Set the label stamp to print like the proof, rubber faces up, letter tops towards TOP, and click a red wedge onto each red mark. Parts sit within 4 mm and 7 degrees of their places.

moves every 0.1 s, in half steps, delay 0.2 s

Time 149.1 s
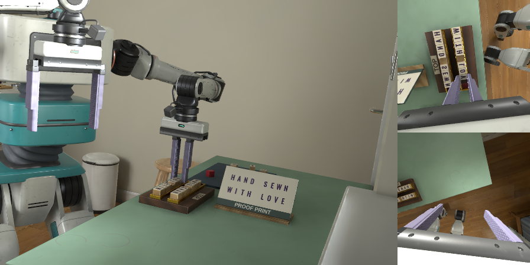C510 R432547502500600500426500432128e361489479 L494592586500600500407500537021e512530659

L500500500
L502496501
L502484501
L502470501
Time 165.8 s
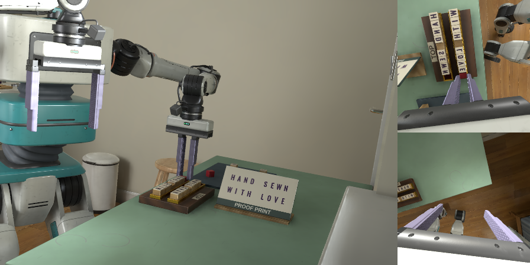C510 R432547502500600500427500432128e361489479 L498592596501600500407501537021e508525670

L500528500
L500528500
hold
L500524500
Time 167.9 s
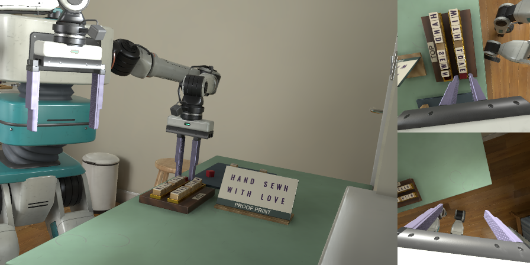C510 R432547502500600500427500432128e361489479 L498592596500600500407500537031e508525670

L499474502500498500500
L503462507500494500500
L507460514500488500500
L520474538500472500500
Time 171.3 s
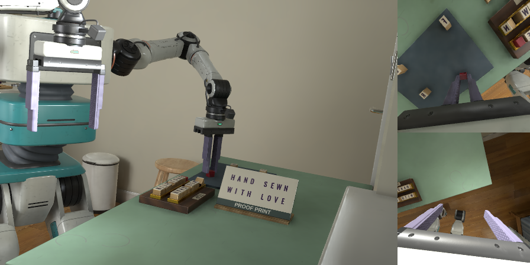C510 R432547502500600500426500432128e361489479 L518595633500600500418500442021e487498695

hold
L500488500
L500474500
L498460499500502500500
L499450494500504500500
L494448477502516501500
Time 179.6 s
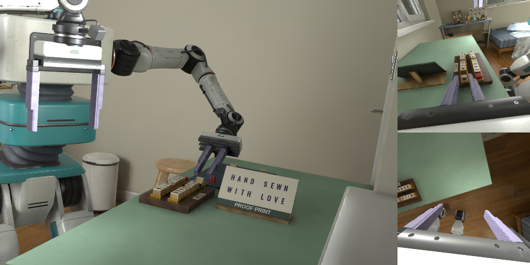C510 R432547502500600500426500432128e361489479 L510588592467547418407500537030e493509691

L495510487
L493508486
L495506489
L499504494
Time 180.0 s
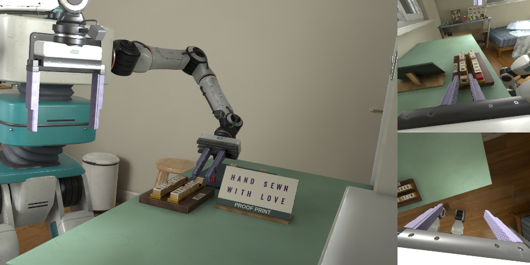C510 R432547502500600500426500432128e361489479 L509590589467548419408501538030e495510690

hold
L500500500
L500500500500500500470
hold
L498500499
hold
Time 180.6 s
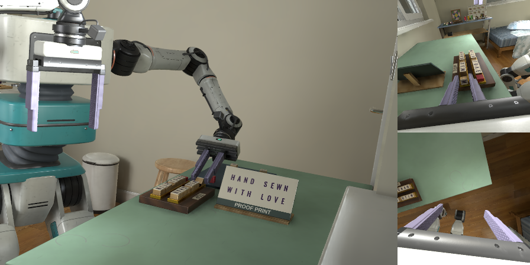C510 R432547502500600500427500432128e361489479 L509590588467548419408501538030e495511689

hold
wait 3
L500496500
L500492500
L500486500502500501500
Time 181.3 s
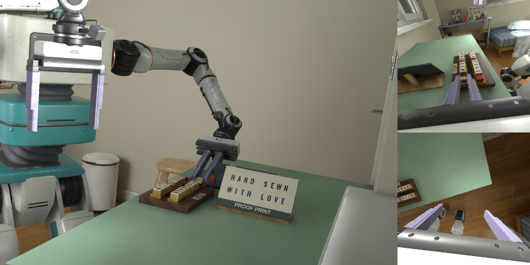C510 R432547502500600500426500432128e361489479 L508590588467548419408501538021e495511690

L500480500504500501500
L498476499513500495500
L498476496524500490500
L496480495535500487500
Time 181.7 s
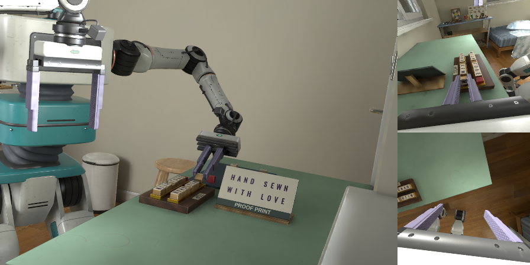C510 R432547502500600500426500432128e361489479 L508586588468552421408500538021e493509691

L496486495542500485500
L499492494547500481500
L499500494547500481500
L501504496547500481500
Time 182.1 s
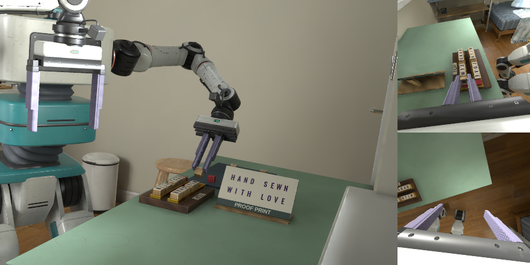C510 R432547502500600500426500432128e361489479 L507582587474574438408500539021e492506692

L502506497548498479500
L502506497548498479500
L502504497547498481500e559548409
L502504497543498483500
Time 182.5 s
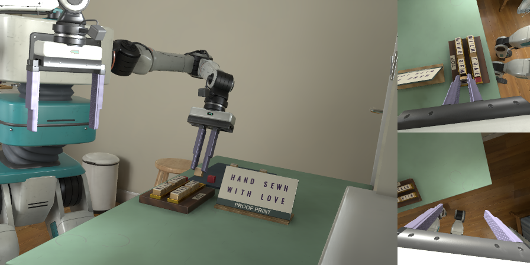C510 R432547502500600500426500432128e361489479 L507583586489595472408500539021e504516679

L501504498536500486500
L499506502524500490500
L500506500512500493500
hold
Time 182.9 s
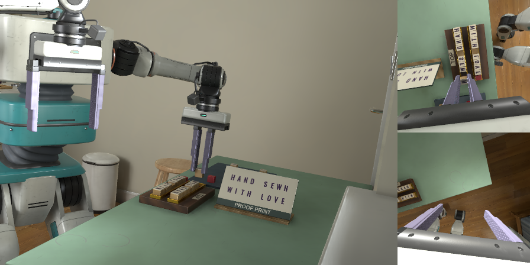C510 R432547502500600500427500432128e361489479 L507584585500600498408500538021e512522662

L499502502502500501500
L499502502
hold
hold
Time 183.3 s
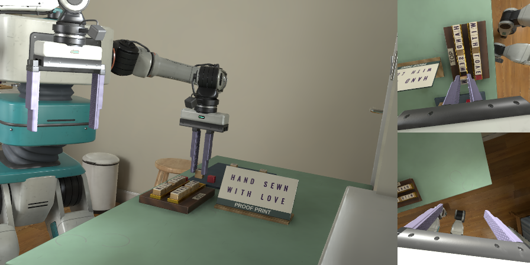C510 R432547502500600500427500432128e361489479 L507585585500600500408500538021e513523660

L500500500
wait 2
L500508500
L500518500500498500500
L500522500
L500522500
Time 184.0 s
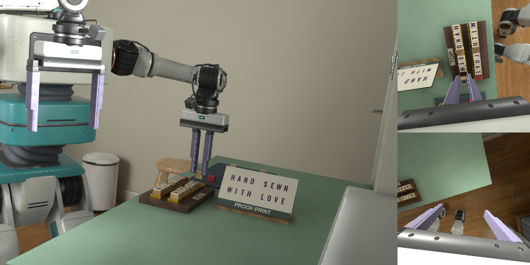C510 R432547502500600500426500432128e361489479 L507586585500600500407500538021e512524660

L500520500
L498518499
L500514500
L500510500
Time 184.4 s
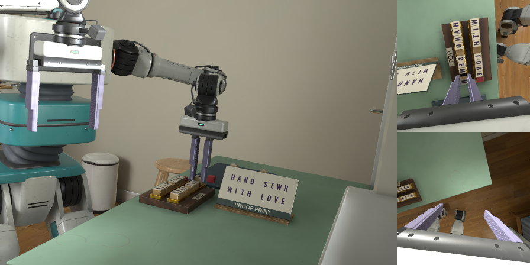C510 R432547502500600500426500432128e361489479 L507591585500600500407500537021e512525660

hold
hold
L500504500500500500510
L500504500500500500509
hold
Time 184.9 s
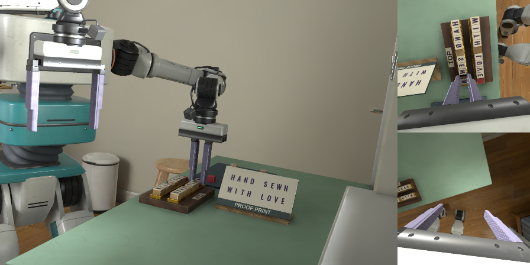C510 R432547502500600500426500432128e361489479 L507592585500600500407500537021e512525660

hold
L500496500
L500484500
L502470501
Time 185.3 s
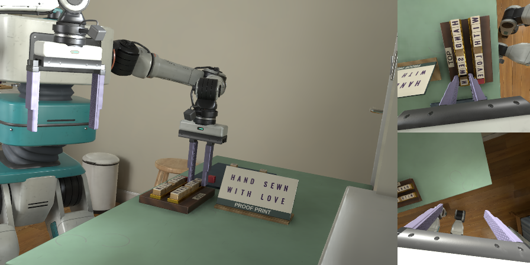C510 R432547502500600500426500432128e361489479 L507593585500600500407500537030e512525660

L502460508
L507460519
L518474546
L527490574
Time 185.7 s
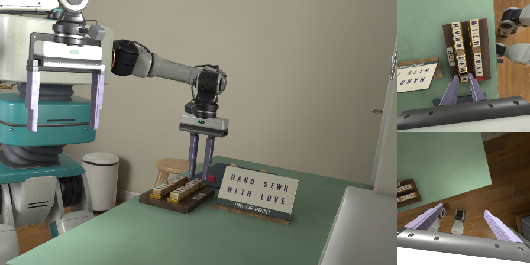C510 R432547502500600500426500432128e361489479 L508586587500600500407500537030e512522662

L536500597
L540506606
L535510591
L526512568
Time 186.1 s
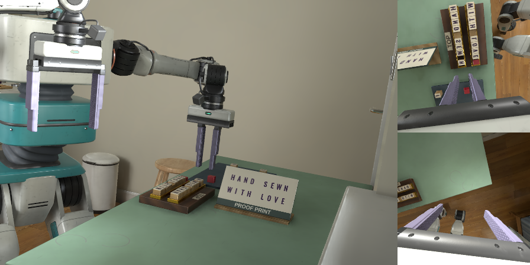C510 R432547502500600500427500432128e361489479 L515584604500600500407500537030e502514681

L516516540
L508516517
L501516506
L500514500
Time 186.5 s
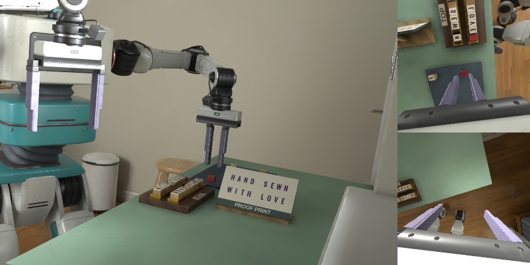C510 R432547502500600500426500432128e361489479 L520587617500600500407500537030e496509688

L501512498
L500508500
hold
hold
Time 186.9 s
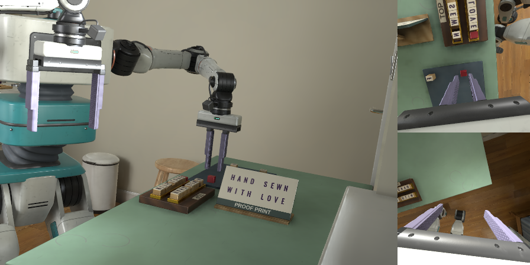C510 R432547502500600500426500432128e361489479 L520589617500600500407500537030e497509687

hold
L498510499
L498520499
L498526499
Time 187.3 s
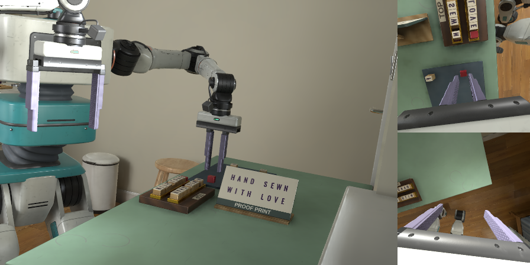C510 R432547502500600500427500432128e361489479 L519590617500600500407500537030e497509687

L500524500
L500516500
hold
hold
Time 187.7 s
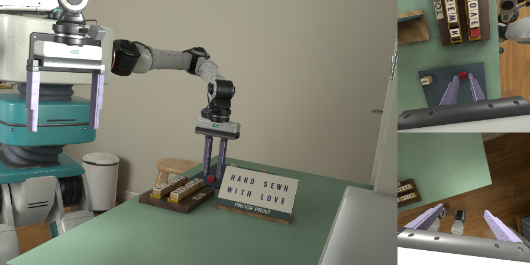C510 R432547502500600500427500432128e361489479 L519595617500600500407500537030e498510687

L501500498500500500470
hold
hold
hold
hold
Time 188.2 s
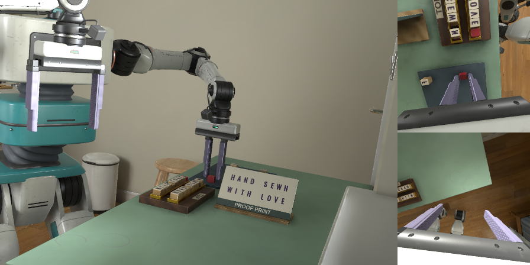C510 R432547502500600500426500432128e361489479 L519595617500600500407500537021e498510687

hold
L500488500
L500474500
L500460500
L498450496
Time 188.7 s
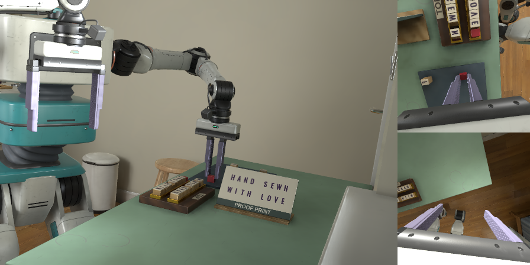C510 R432547502500600500426500432128e361489479 L519594617500600500407500537021e497510687

L492446480
L483454457
L475472430
L469492414
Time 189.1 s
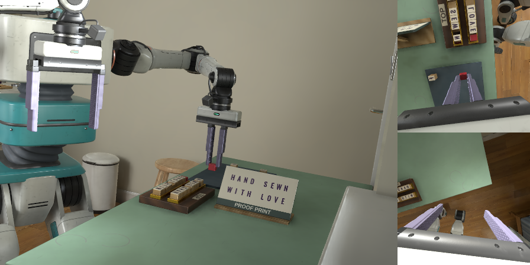C510 R432547502500600500426500432128e361489479 L519584615500600500407500537021e497510687

L471504421e545536429
L478510437e531522446
L487512462
L494514484
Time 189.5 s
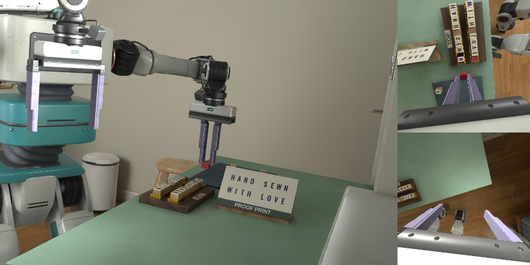C510 R432547502500600500426500432128e361489479 L512581597500600501407500537021e509519670

L498512496
L498510499
L500508500
L500506500
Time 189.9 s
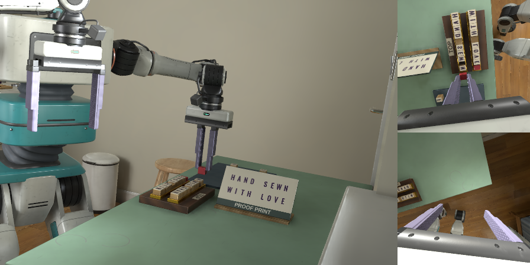C510 R432547502500600500427500432128e361489479 L511584593500600500407500537021e510520668

hold
hold
L500500500
hold
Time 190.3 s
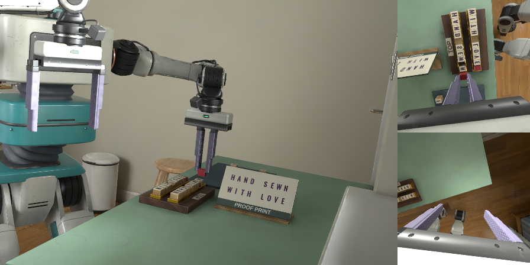C510 R432547502500600500426500432128e361489479 L511585593500600500407500537021e510520668

L500502500
L500510500
L502516501
L500518500
L498518499
L498512496
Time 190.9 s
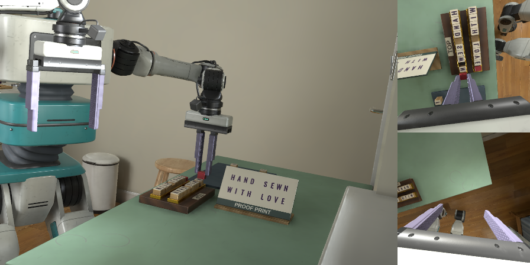C510 R432547502500600500426500432128e361489479 L511588593500600500407500537021e509521668

L497506491
L496502488
L496500488
L496500488
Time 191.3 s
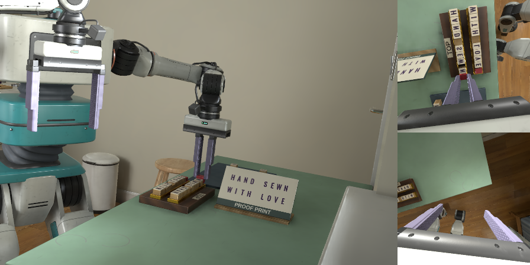C510 R432547502500600500426500432128e361489479 L510590592500600500407500537021e510522667

L497502491
L498506496
L498512499
L500514500
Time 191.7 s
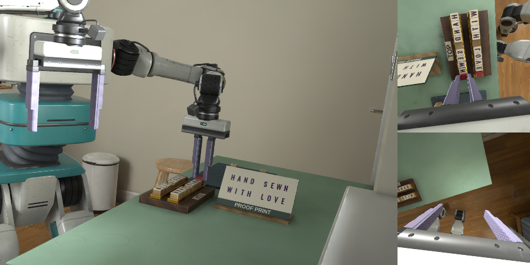C510 R432547502500600500426500432128e361489479 L509590590500600500407500537021e511523665

L500512500
hold
L500504500
hold
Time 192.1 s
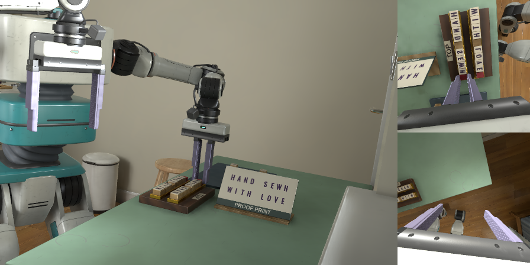C510 R432547502500600500427500432128e361489479 L509592590500600500407500537021e511524665

hold
L500510500
L500514500
L500520500
L500526500499500502500
L498528499
L498530499
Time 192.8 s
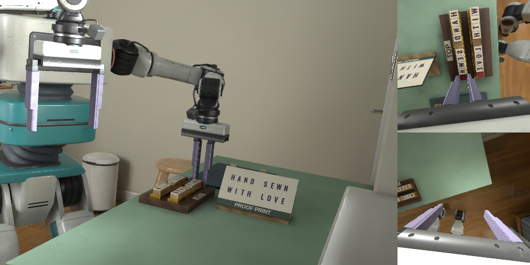C510 R432547502500600500427500432128e361489479 L509592590500600500407500537021e510524665

hold
hold
L498518499
L498508499
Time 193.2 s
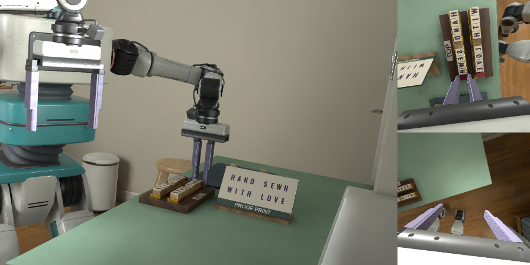C510 R432547503500600500427500432128e361489479 L509593590500600499407501537021e510524665

L498502499
L498496499
L498494499
hold
